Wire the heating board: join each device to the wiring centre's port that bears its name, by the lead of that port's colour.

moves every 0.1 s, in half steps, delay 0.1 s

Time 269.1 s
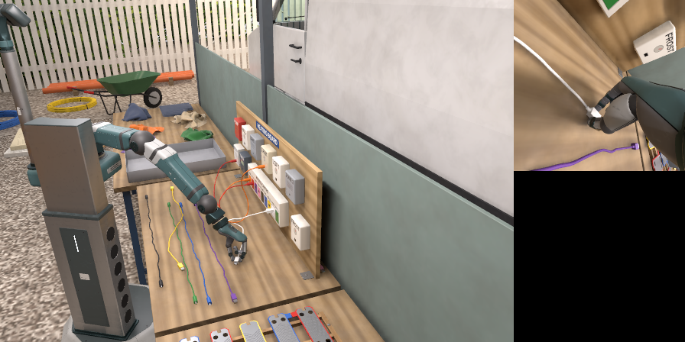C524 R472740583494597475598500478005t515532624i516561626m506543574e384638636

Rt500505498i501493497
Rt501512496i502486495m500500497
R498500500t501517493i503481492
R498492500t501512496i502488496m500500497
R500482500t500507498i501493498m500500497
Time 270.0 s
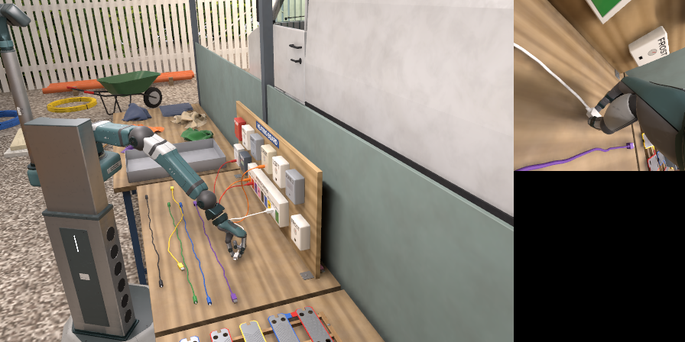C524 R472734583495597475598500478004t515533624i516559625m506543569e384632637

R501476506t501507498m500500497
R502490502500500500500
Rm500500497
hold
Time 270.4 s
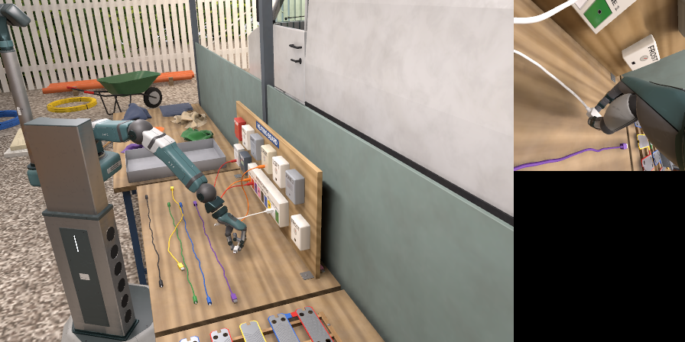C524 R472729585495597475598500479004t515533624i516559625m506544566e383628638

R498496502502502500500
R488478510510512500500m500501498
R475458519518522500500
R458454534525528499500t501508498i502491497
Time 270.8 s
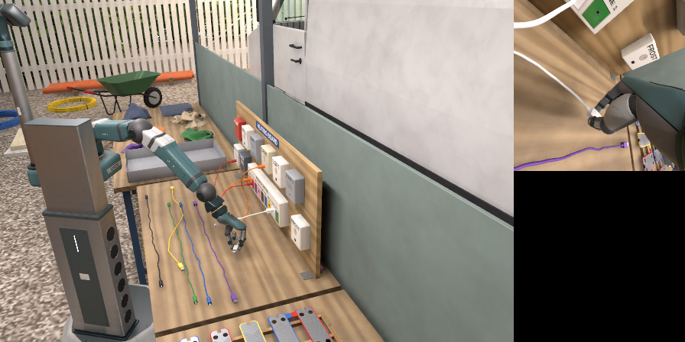C524 R471726586494598480596501473004t515533624i516559625m506544563e382622638

R447462548525528499500
R440470559524528501500t501510497i502489496
R435476566526528503500t501512497i502488496
R432480571526530503500t501514496i502487495
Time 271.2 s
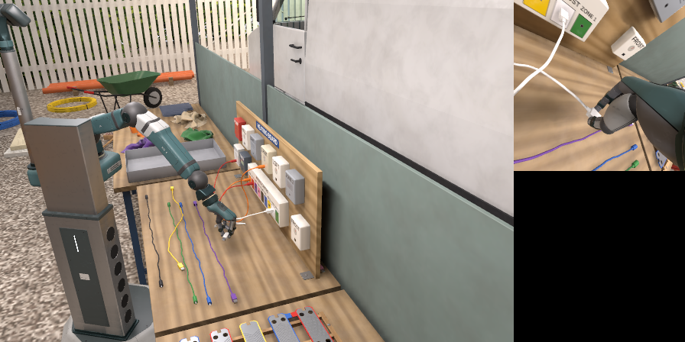C524 R461719595492600497590506457004t516532624i516559625m506545562e379609641

R431484575524530503500t501516495i502485494
R432488580524530503500t502517494i502483493
R433492582523530505500
R435496584523530507500
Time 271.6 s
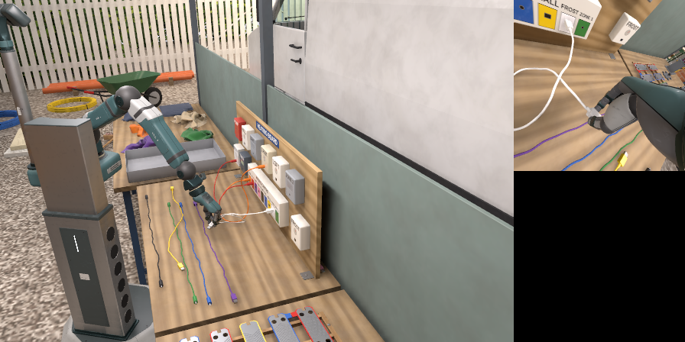C524 R445715614493598518577517438003t516533624i516558625m506545562e372592648

R437498587523530507500
R438500589523530509500
R440502591523530509500
R445504595522530511500
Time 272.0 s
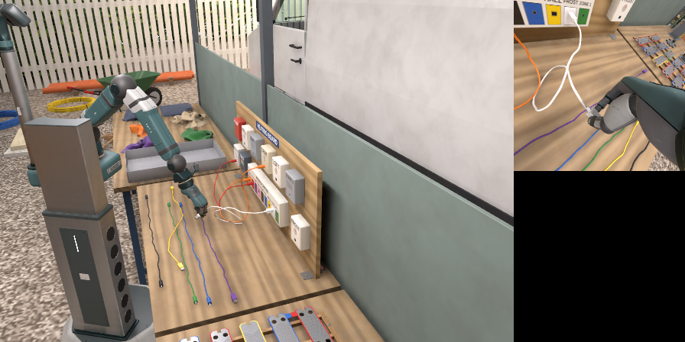C524 R433715630494594534563530428003t516533624i516558625m506545562e369585653

R449506595520530512500
R452510598519528514500
R456512599517528514500t501514495i502486495
R462514600515528515500t501516495i503484494
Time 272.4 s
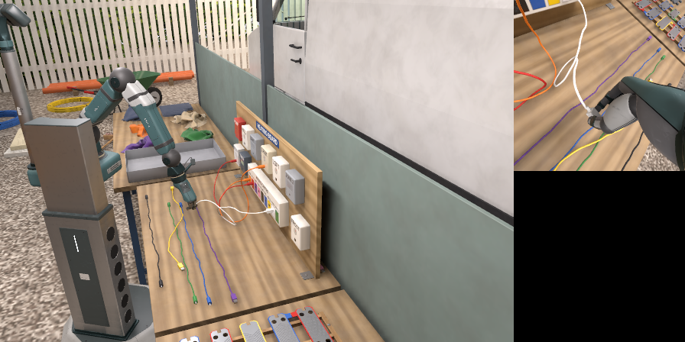C524 R421716650496587548543545422003t516533624i516558625m506545562e367581661

R468516604515528517500i503483494
R474520605512530521500t501517494
R481522606510530522500
R490524604505528524500
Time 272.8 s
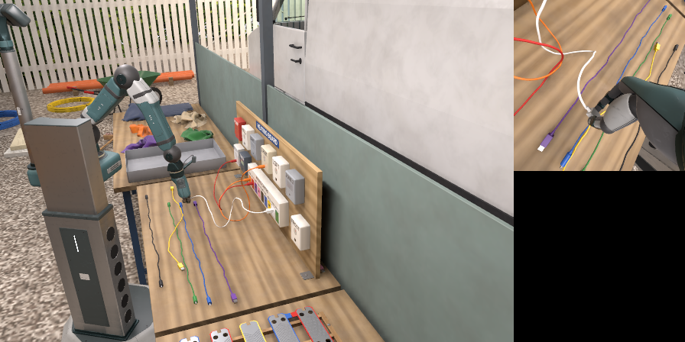C524 R414719672497582558520557420003t516533624i516559625m506545562e370580671

R499524600501528523500
R507526593497530522500
R514528587495530523500
R522528580491530523500
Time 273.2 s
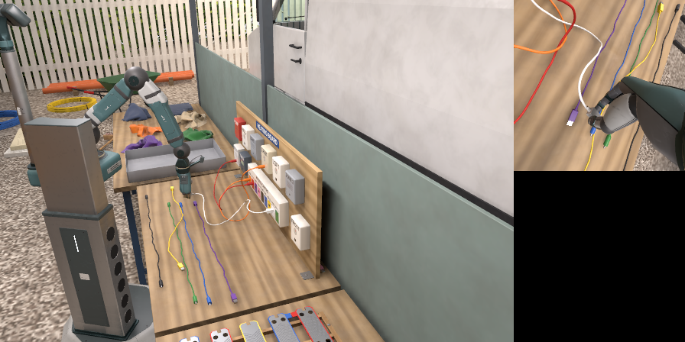C524 R413724694496580560493560420003t515534624i516559626m506545562e375585684

R527526573490530520500
R529526565486530517500
R533526558486530516500
R536526553485530515500
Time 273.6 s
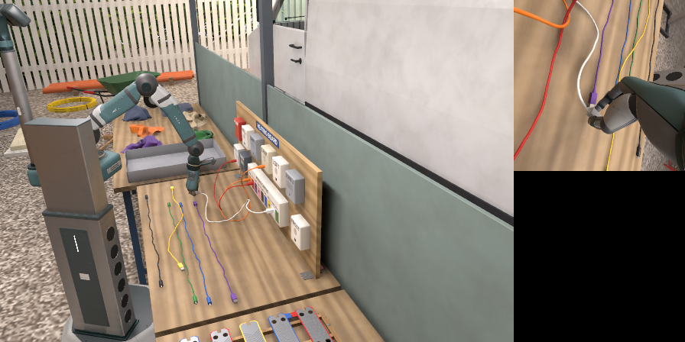C524 R419731712497585553463548420003t515534624i516559626m506545562e383598699

R537526549483530515500
R532524544481528512500
R526522540481528510500
R515520534481526510500
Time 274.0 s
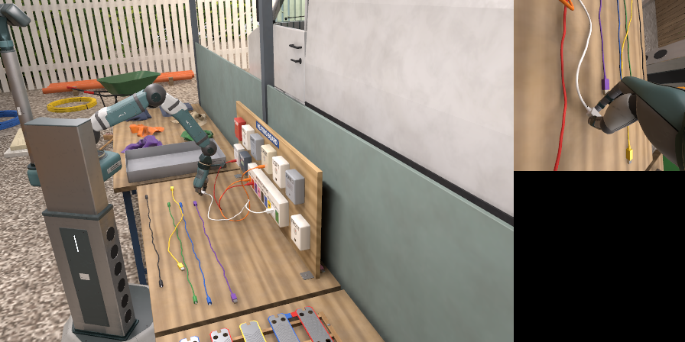C524 R426737722498591542443533425003t515534624i516559626m506545562e387612707

R506518528482522508500
R503510517489514504500t501513496i502485494
Rt501508498i501491497
Rt501506498i501493497m500501500
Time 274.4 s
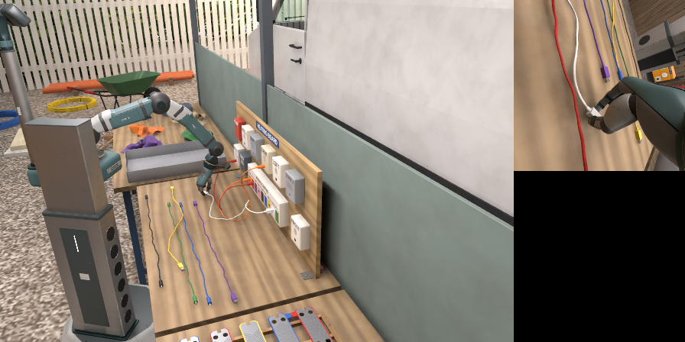C524 R427739727498595532432522431003t515534624i516559626m506545562e388618710

Ri501493498
R500502498t501506498i501494498
Rt500503500i500498500m500499500
Rt500499500i500501500m500499500
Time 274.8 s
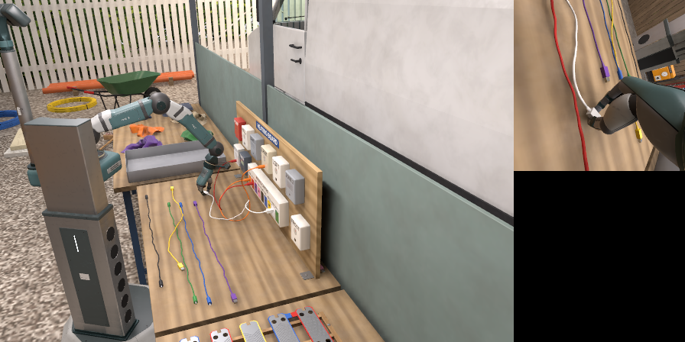C524 R427740726498595532431522431005t516532624i516559625m507545562e388618710

Rt500497500i500503500
Rt500496500i500506500
Rt499494500i499510500m500498503
Ri499511500m500499507
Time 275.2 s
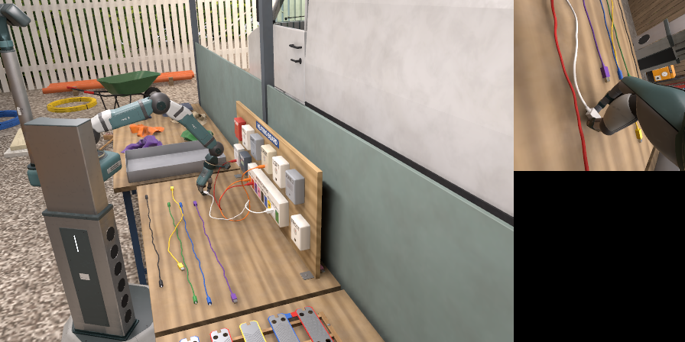C524 R427740726498595532431522431008t516529624i516559625m507545562e388618710

Rt500498500i499511501m500499505
Rt500501500i499510501m500500508
Rt500503500i499507501m500501507
R498502500t500508499i500499500m500501505
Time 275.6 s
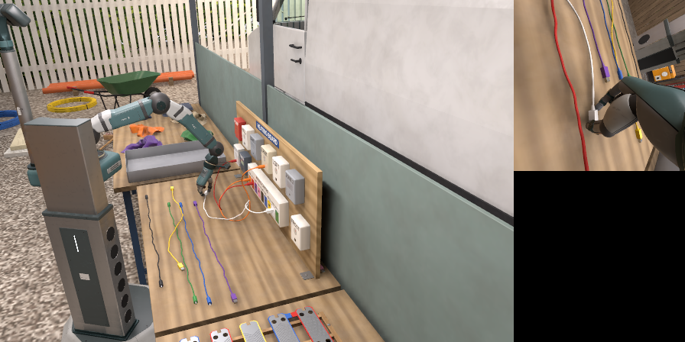C524 R427739726499595532431522431014t515525624i515566624m507543568e388618710

R498500500t501513497i501491499m500501499
Rt501517495i502486497m500500497
R500496500t501509497i502490498m500500497
R502492498t500501500i500498500m500500497
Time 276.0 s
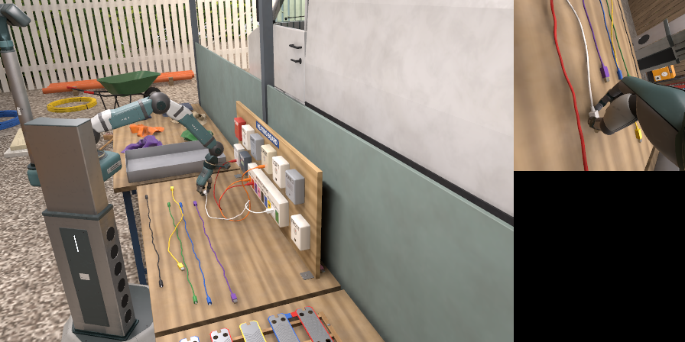C524 R427739726498595532432522431005t516533623i516563624m507544571e388618710

R507478497t500498501i499501501m500500497
R513464495m500500497
R526450491502500500500t500501500i500499500
R535444489t500503500
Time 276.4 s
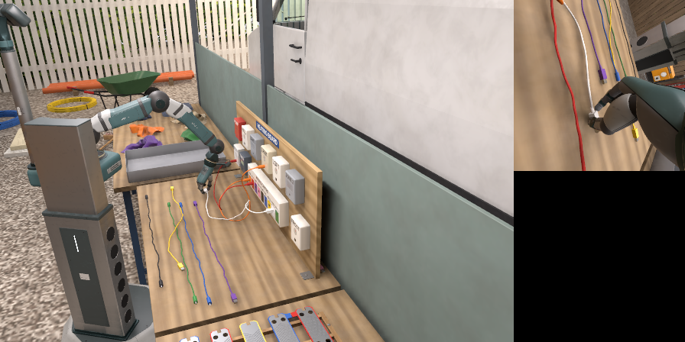C524 R429734726498595533431523431008t515531624i515564625m507544568e387614709

R524462493t500502500m500500501
R509486498t500501500i500499500
R500498500500500500500m499500503
R500500500
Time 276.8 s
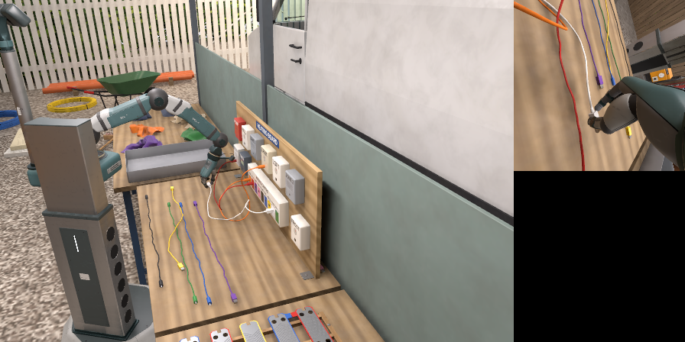C524 R433727724498594533431523431006t515532624i516564625m507544568e387613707

Ri500499500m500500503
Rm500500502
R498502502t500500501
R484510497m500500501
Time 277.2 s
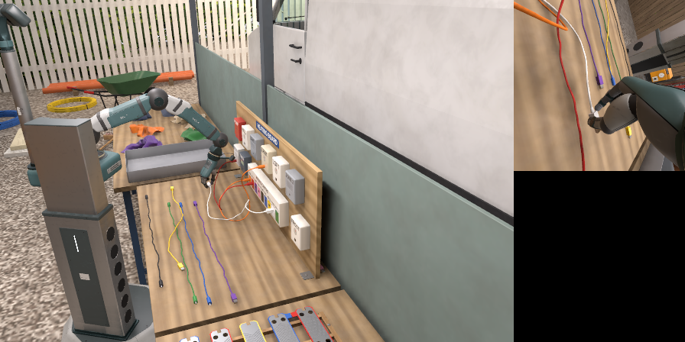C524 R433727724498594533431523431007t515532624i515564625m506543571e387613707

R473518494m500500501
R471524494t500502500
R475528495t500495499i500503500m500500502
R482530496m500500502
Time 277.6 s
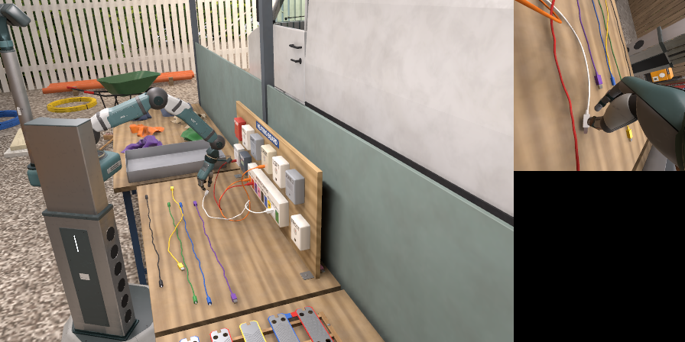C524 R429731723498594533431523431006t515532625i516564625m506543572e387612707

R488532497t500494500m500500502
R492530500
R496528501
R498516500
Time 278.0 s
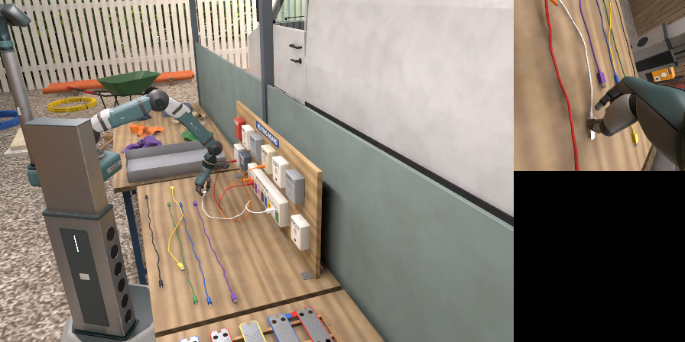C524 R426737723498594533431523431013t515527624i516567625m506543574e388615708

hold
R500502500500500500500
Ri499502501
Rt500495500i499508501
Rt500492500i499512500
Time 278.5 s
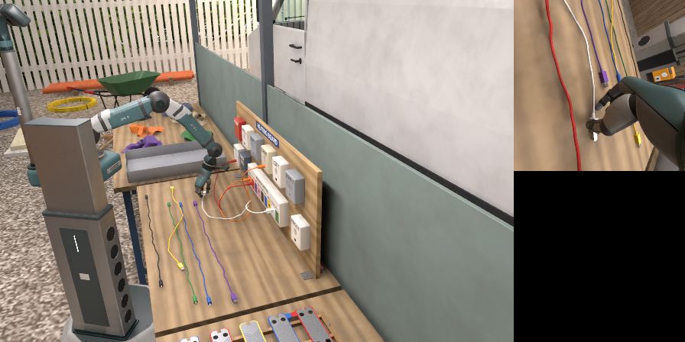C524 R426739723498594533431523431013t515526625i516566625m506543574e388616708

Ri499514500
R500502498i499514500
Ri499513500
Ri500511500
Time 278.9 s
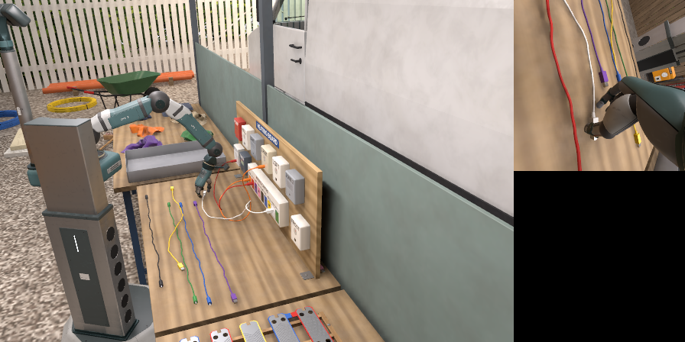C524 R426739723498594533431523431025t515519625i515574625m506543574e388616708

hold
Ri500509501
R498502498i500508501
hold
Ri500506501
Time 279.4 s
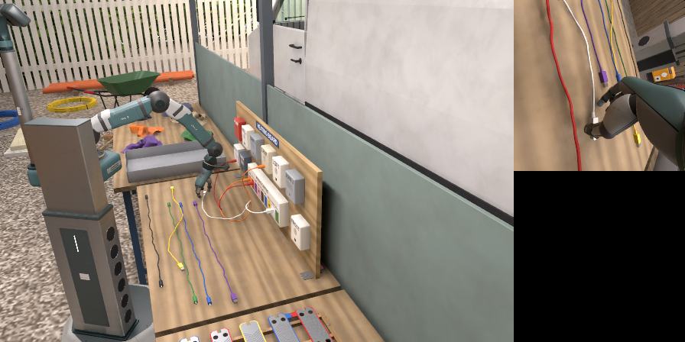C524 R426739723498594533431523431027t515518625i515578625m506543574e388616708

R498502498
Ri501505501
R500500498i501504501
R500498498i501503501
R500484498
R498468498i500501500
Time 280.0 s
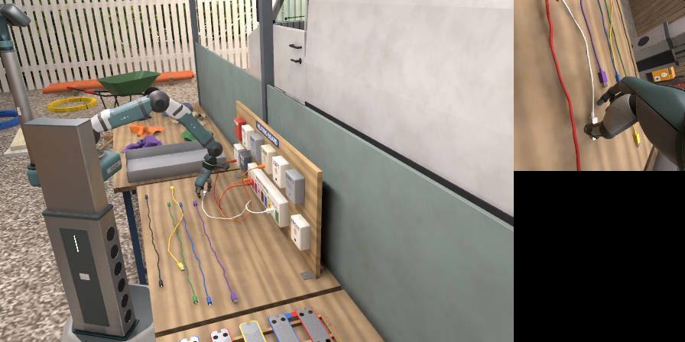C524 R426738723498594533431523431029t515518625i516580626m506543574e388616708

R500454500i499496500
R500448500i499495499
R500460500i500495499
R500478500
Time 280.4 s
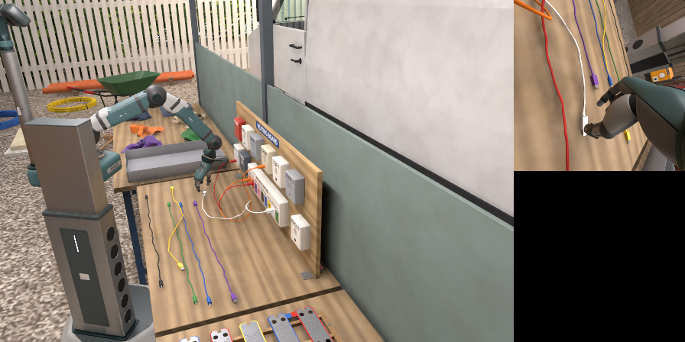C524 R426728723498594533431523431027t515518625i515577626m506543574e386609707

hold
hold
R500500500
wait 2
R497518503492508509500
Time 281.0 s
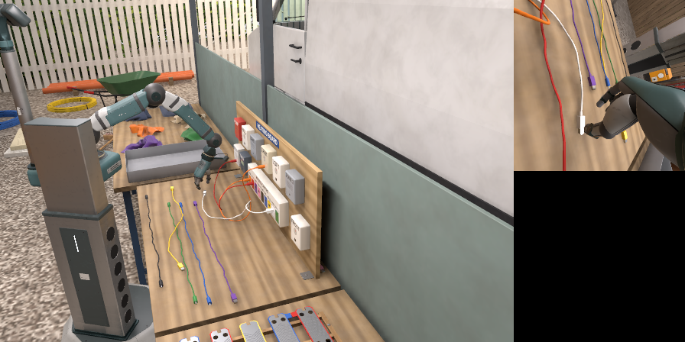C524 R426727723498594533431523431026t515518625i515575625m506543574e385607707

R494534507483516515500
R496542507483516515500
R499538504487510512500
R498532500492506507500
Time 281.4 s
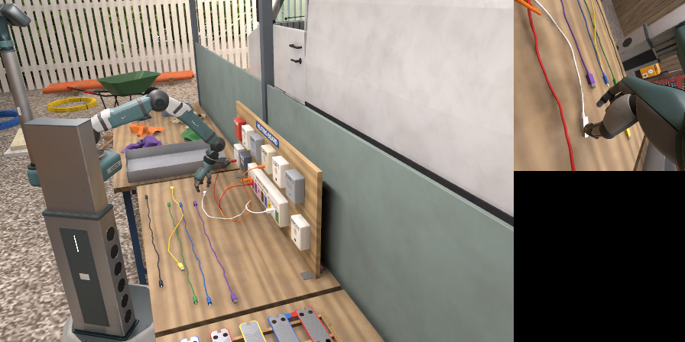C524 R425733724493597525424511435026t515518625i515575625m506543574e388616709

R498528500
R494516501
R487506501
R484500501
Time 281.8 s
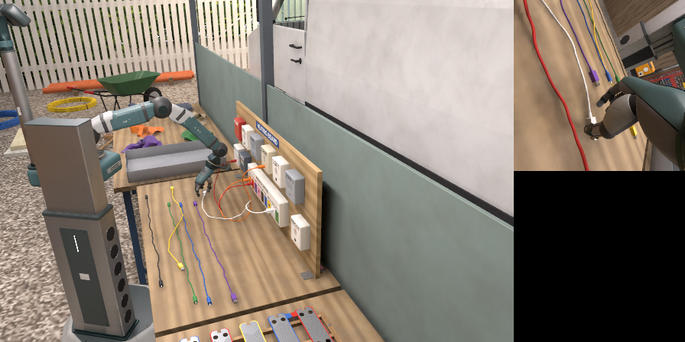C524 R424738724491597522422507437026t515518625i515575625m506543574e389622711

R484500501
R486498499500498500500
R486498499
R492500500
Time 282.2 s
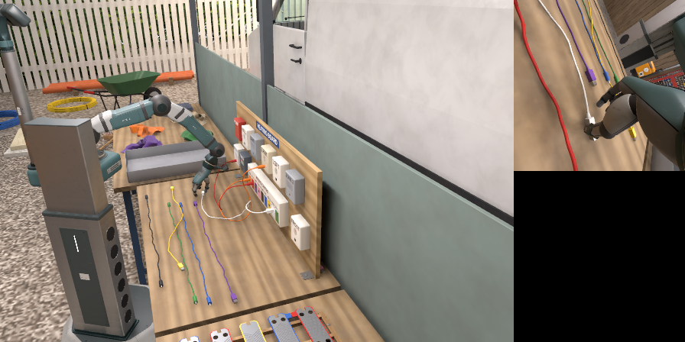C524 R421738724491597522423507437026t515518625i515575625m506543574e388620711

R496498499
R502488500
R506476499
R506462499
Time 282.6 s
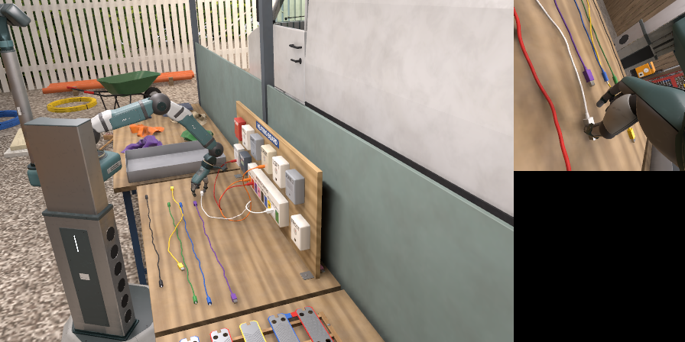C524 R420737724491597522423507436026t515518625i515575625m506543574e388618711

R504454499
R502458500
R500472500
R502486500
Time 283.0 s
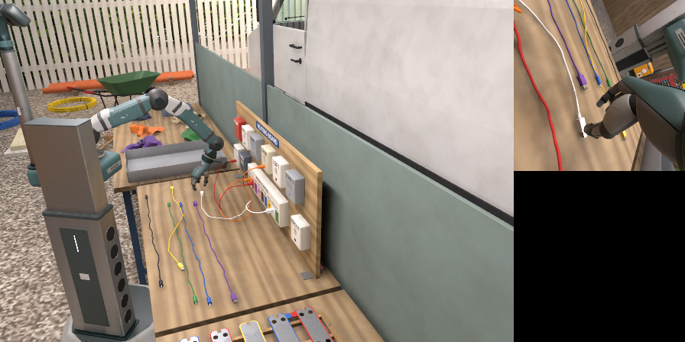C524 R421728724491597522423507437026t515518625i515575625m506543574e386612710

hold
hold
hold
R488512499
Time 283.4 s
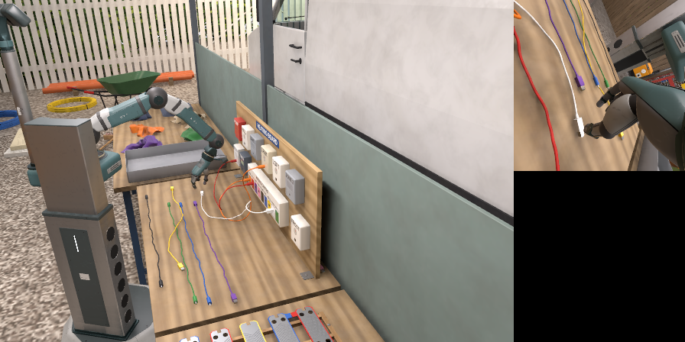C524 R421727724491597522423507436026t515518625i515575625m506543574e386612710

R478524499
R478528499
R482526498
R488526499
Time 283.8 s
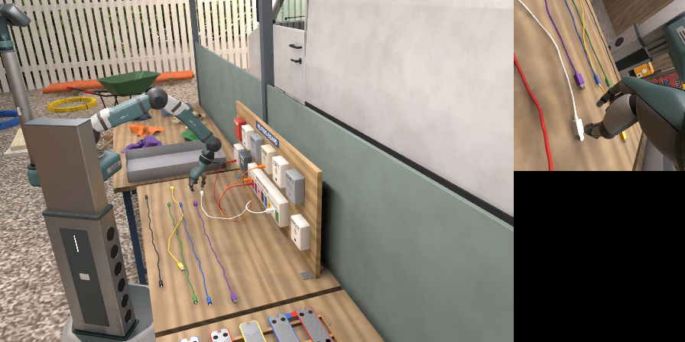C524 R418732723491597521423507436026t515518625i515575625m506543574e386613711

R492524500500500500500
R496522501
R498518500
R498512500
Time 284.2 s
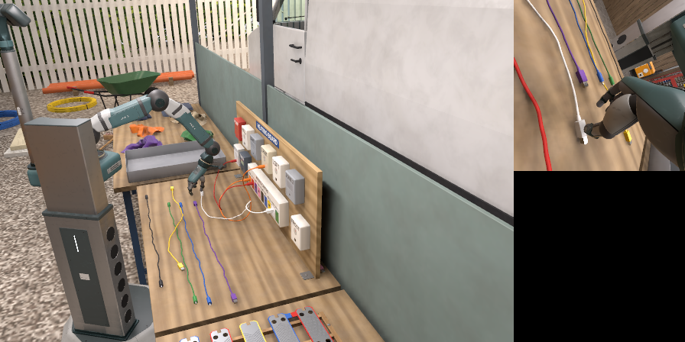C524 R416737723491597521423507436026t515518625i515575625m506543574e386615712

hold
hold
hold
R496504501
R490504500t502501500
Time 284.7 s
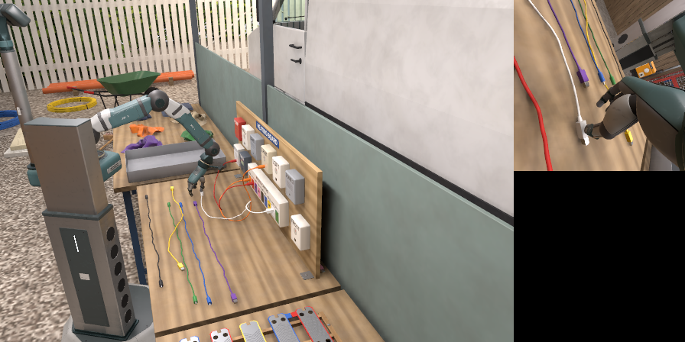C524 R416737723492597521423507436027t514518625i515575625m506543574e387616712

R485502501498500502500
R484504501t502503499
R484504501t501504499
R484506501
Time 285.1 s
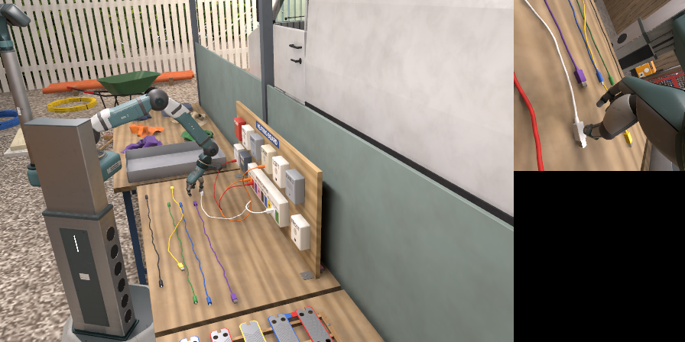C524 R414737723492597521423507436028t515516625i515575625m506543574e386614712

R485508501t502504500
R490504500
R494492499500500500500
R498478500t500499500
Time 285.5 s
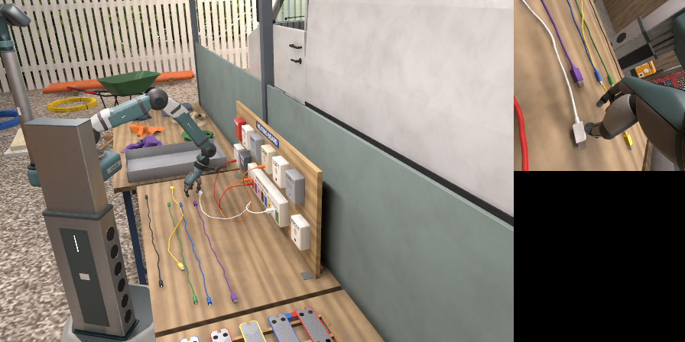C524 R411738723491598520424506436024t516520624i515575625m506543574e386614712

R502464500t499498500
R506456501
R508458502
R508468500
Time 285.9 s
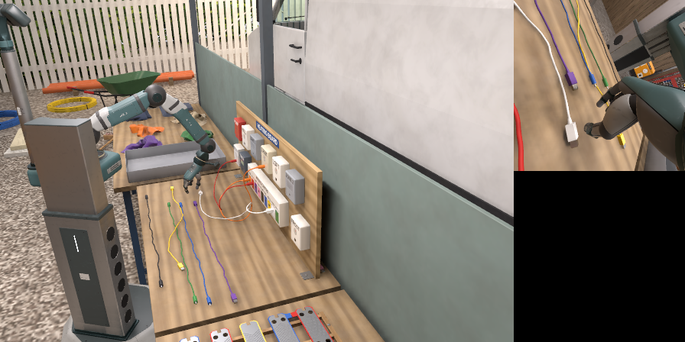C524 R411731723492598520424507436025t516519624i515575625m506543574e384609712

R504484499
R502494500
hold
hold
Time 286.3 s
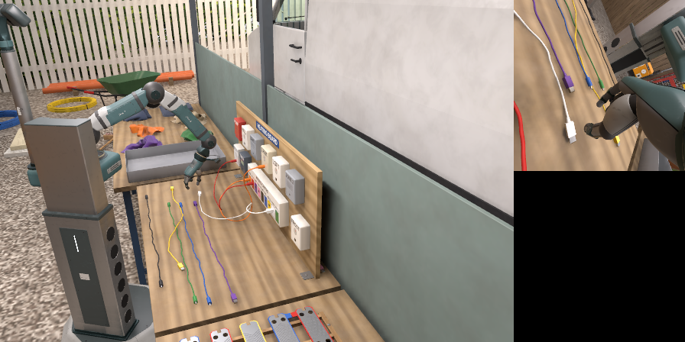C524 R413727723491597521423507436026t516519624i515575625m506543574e383606711

hold
hold
hold
hold
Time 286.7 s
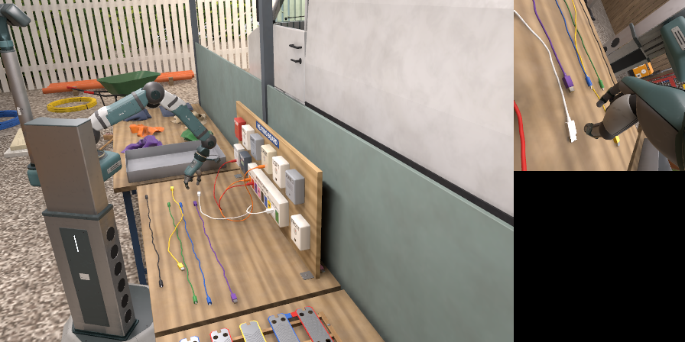C524 R412727723491597521424507436026t516519624i515575625m506543574e383606711

hold
hold
hold
R507488495510494492500t500504500i500496500
R513480488520486484500
